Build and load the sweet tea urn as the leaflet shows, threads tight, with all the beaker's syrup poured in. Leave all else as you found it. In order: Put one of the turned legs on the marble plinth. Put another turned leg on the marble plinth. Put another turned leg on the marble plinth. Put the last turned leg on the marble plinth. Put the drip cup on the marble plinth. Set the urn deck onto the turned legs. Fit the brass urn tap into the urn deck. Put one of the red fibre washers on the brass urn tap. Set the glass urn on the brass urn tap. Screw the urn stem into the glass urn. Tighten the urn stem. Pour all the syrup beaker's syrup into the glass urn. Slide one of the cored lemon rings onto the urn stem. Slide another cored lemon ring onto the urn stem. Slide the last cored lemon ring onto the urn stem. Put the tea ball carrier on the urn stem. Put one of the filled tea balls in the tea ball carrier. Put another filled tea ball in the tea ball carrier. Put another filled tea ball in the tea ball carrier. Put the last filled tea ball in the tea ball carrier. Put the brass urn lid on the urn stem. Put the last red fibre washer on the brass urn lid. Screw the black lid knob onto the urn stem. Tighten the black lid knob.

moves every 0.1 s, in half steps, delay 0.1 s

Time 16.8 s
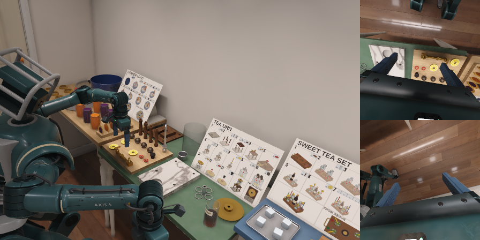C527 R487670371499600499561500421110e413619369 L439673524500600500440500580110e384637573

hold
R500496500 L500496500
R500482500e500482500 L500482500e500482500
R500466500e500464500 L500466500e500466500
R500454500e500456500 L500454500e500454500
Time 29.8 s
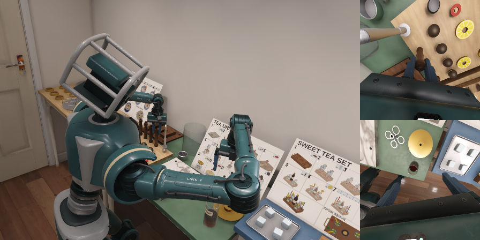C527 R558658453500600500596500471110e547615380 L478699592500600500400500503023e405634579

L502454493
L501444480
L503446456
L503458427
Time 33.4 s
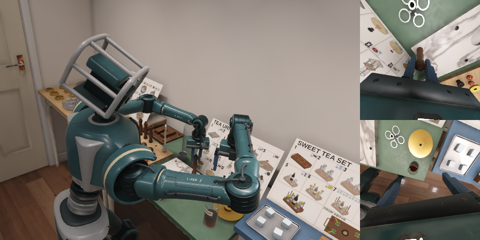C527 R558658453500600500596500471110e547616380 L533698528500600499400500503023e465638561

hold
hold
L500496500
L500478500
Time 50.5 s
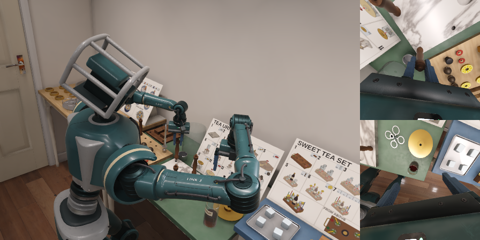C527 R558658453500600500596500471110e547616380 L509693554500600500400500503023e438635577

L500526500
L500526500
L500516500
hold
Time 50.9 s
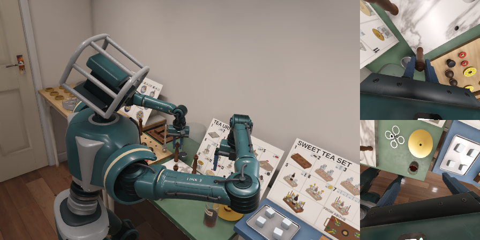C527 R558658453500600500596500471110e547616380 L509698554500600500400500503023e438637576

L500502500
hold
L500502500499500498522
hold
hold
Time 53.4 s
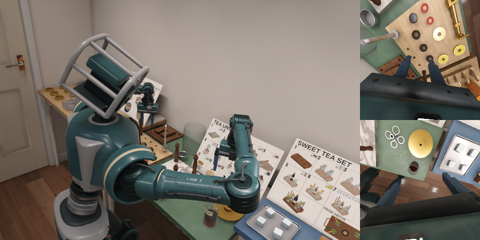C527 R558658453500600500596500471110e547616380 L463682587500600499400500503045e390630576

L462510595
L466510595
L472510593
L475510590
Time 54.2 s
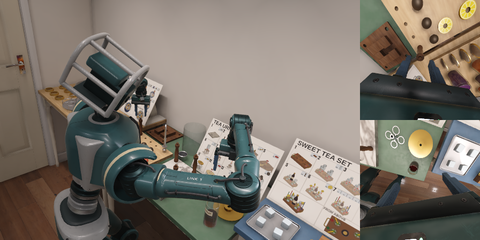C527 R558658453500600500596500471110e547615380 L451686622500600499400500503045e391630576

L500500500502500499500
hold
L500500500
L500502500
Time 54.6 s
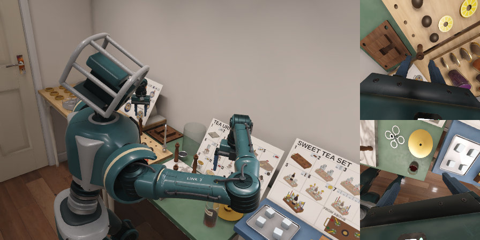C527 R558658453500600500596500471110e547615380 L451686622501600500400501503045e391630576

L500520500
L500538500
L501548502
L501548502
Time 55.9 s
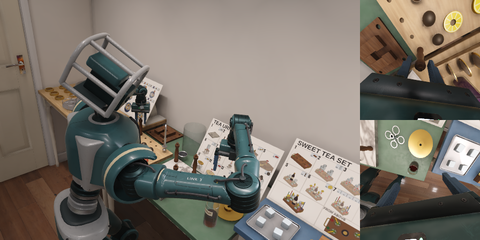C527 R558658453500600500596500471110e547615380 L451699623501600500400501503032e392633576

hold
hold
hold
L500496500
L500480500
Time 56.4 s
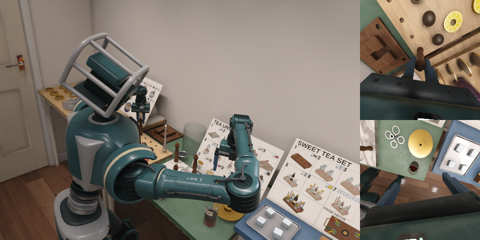C527 R558658453500600500596500471110e547615380 L451699623501600500400501503023e392632576

L501462497
L504446488
L509442473
L520448444
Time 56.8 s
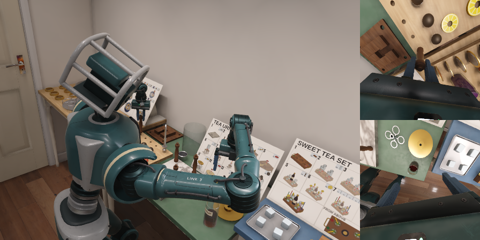C527 R558658453500600500596500471110e547615380 L451690621501600501400501503023e390631576

L529462417
L535478404
L536494400
L536502400
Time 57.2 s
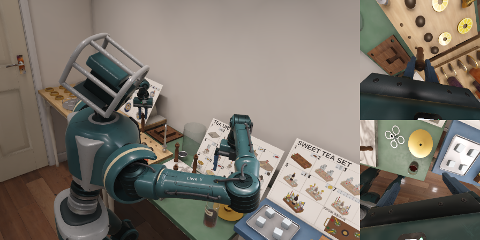C527 R558658453500600500596500471110e547615380 L458683603501600501400501503023e387630575

L538502399
L538502399
Re500502500 L538504399e527498509
L535504398e534496513
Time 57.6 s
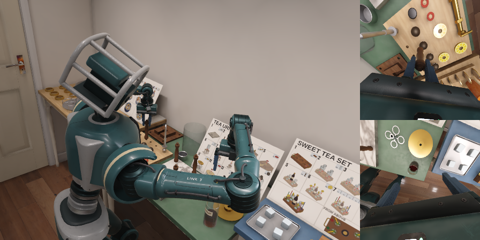C527 R558658453500600500596500471110e547615380 L465684585501600501400501503023e389630576

L538500399
L536502400
L536504400
L536504400
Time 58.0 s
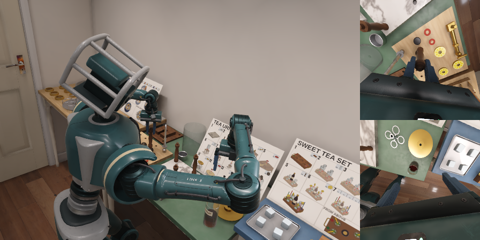C527 R558658453500600500596500471110e547616380 L473684560500600501400500503023e402631579

L536502400
L537506402e585500505
L534514407e590506497
L527522427e571514496
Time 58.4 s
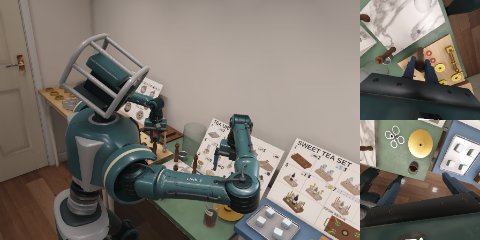C527 R558658453500600500596500471110e547616380 L480685541500600501400500503023e416632580

L516528451e549516493
L507520478e522508496
L502506495
hold
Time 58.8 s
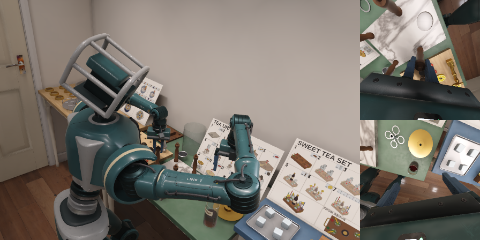C527 R558658453500600500596500471110e547616380 L484690530500600500400500503023e427634579

hold
L497510499
L495520498
L497524499
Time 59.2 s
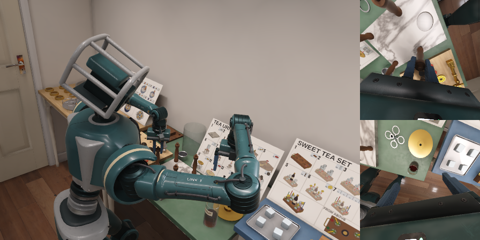C527 R558658453500600500596500471110e547616380 L484691530500600500400500503023e427634579

L498524501
L500526500
L500524500
L500516500
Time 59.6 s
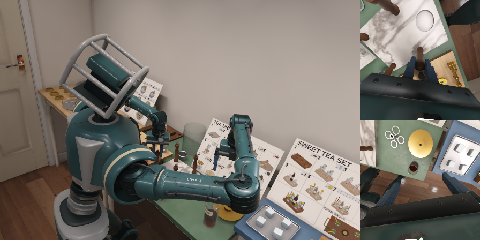C527 R558658453500600500596500471110e547616380 L484697530500600500400500503023e427637579

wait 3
L500502500500500500540
L500502500500500500540
L500502500500500500540
L500502500500500500540
L500502500500500500540
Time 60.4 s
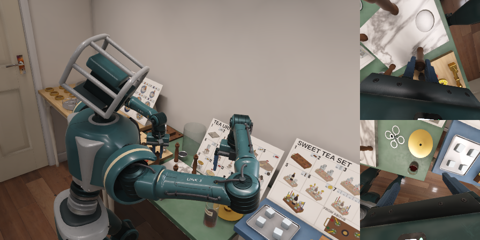C527 R558658453500600500596500471110e547616380 L484698530501600500400501503023e427638579

L500502500500500500540
L500500500500500500540
L500500500
hold
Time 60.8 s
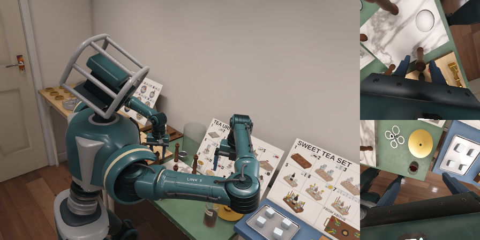C527 R558658453500600500596500471110e547616380 L484698530500600500400500503054e427638579

hold
hold
hold
L500488500
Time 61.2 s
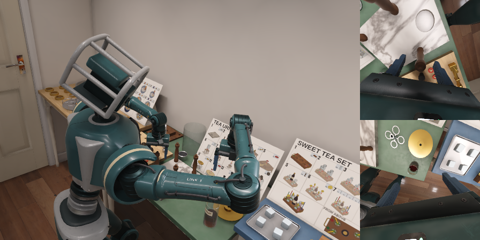C527 R558658453500600500596500471110e547616380 L484698530501600500400500503071e427638579

L500468500
L500452500
L500448500
L507448508
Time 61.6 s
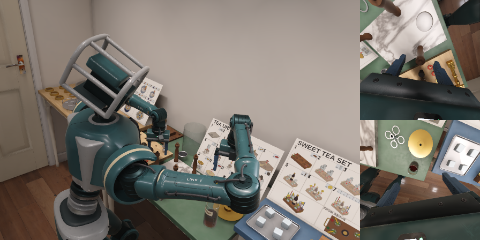C527 R558658453500600500596500471110e547616380 L484691530501600500400501503071e427635579

L519448523500502500500
L538460541502504499500
L557482562506506500500
L567504574506508500500e524494496
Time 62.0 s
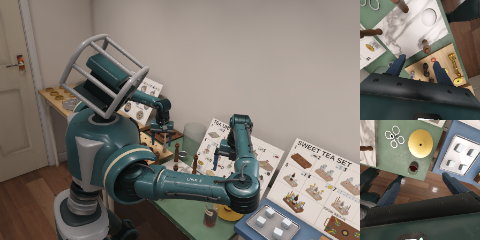C527 R558658453500600500596500471110e547616380 L489681536501600501400501505071e427631579

L571518579506508500500
L571528579508508499500
L568534577508508499500
L566544572508508497500
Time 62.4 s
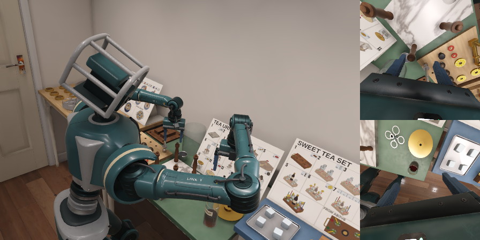C527 R558658453500600500596500471110e547616380 L506686555501600507401500512071e435632578

L561558567508508497500
L550572556508508497500
L538586541506508498500
L525584527506508498500
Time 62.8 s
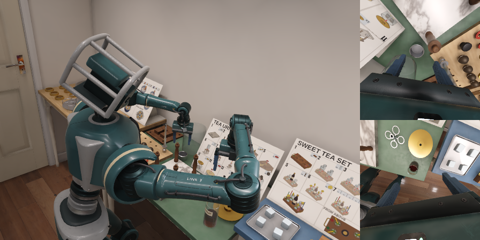C527 R558658453500600500596500471110e547616380 L517701567502599510402500517071e442638575

L512572515506506498500
L504548505506504498500
L500524500
hold
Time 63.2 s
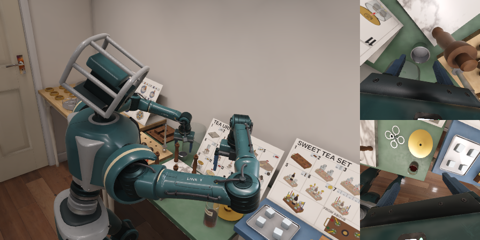C527 R558658453500600500596500471110e547616380 L519711569503599514402500520071e444642573

hold
L500500500
L500512500
L500532500
L499546498
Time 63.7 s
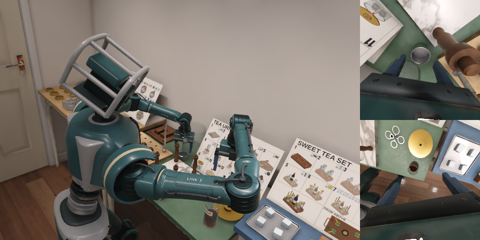C527 R558658453500600500596500471110e547616380 L519712569504599514402501520071e444643573

L500542500
L499528498
L500512500
L500504500
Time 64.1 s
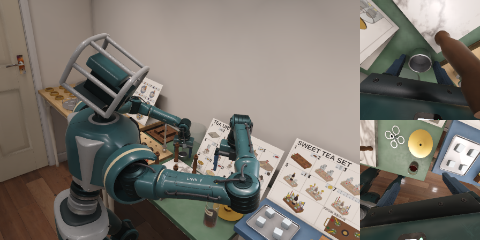C527 R558658453500600500596500471110e547616380 L519721568503599514402501520071e445646572

hold
hold
L500500500500500500460
L500500500500500500460
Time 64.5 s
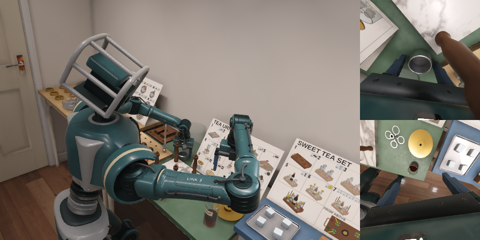C527 R558658453500600500596500471110e547616380 L519721569503599514402501520071e445646572

L500500500500500500460
L500500500500500500460
L500500500500500500490
L500500500500500500490
L500492500500500500490
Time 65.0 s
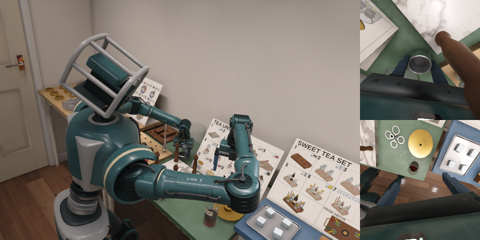C527 R558658453500600500596500471110e547616380 L519721569503599514402501520055e445646572

L500478500
L500460500
L498444501
L500426500
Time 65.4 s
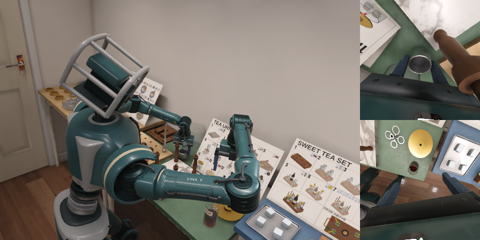C527 R558658453500600500596500471110e547616380 L519715568504599514402501520055e445645573

L500408500
L500400500e495452508
L500398500e496452506
Re500498500 L498402488498498501500e499456503
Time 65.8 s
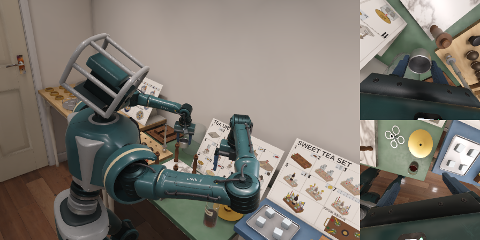C527 R558658453500600500596500471110e547615380 L519693569504599514402501520055e443634575

L493408469498496501500
L487432445501492502500
L484464421501488502500
L479494406500486500500
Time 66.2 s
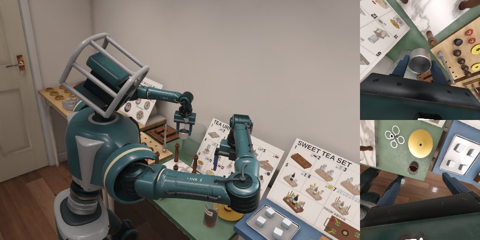C527 R558658453500600500596500471110e547615380 L516678557502599514401500515055e444628575

L475512401500484500500
L468518405498484501500
L462520407498486501500
L455520410500486500500
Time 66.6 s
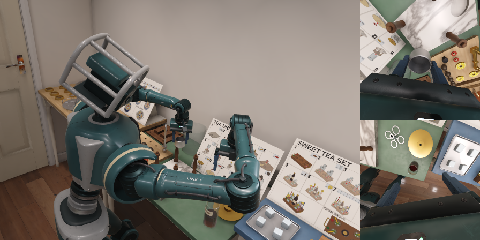C527 R558658453500600500596500471110e547615380 L510681539501599514400501505055e447629574

L447522413500486500500
L441522419498486501500e514510493
L436522423498486501500e516506492
L434534430498484501500e517516489
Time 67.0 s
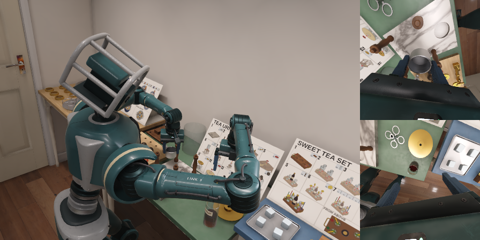C527 R558658453500600500596500471110e547615380 L499685521500599514400501494055e450632572

L439550437500484500500e517534489
L452566449500486500500
L466582464500486500500
L479582478498488501500
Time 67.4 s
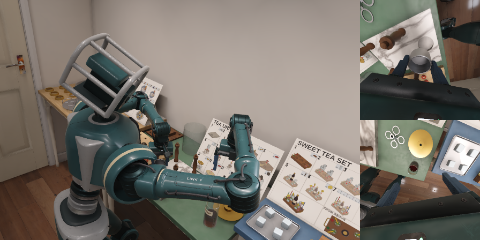C527 R558658453500600500596500471110e547615380 L487697509499599514401501484055e454638569

L490568491498490501500
L497544497500494500500
hold
hold
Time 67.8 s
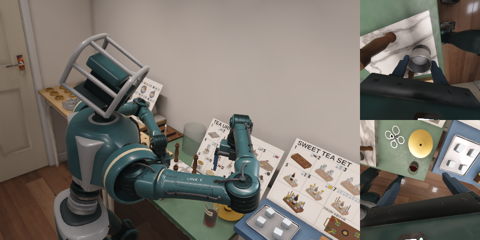C527 R558658453500600500596500471110e547615380 L485710507497599513403501477055e455647567

L500498500
hold
L498504501
L498514501
L498520501
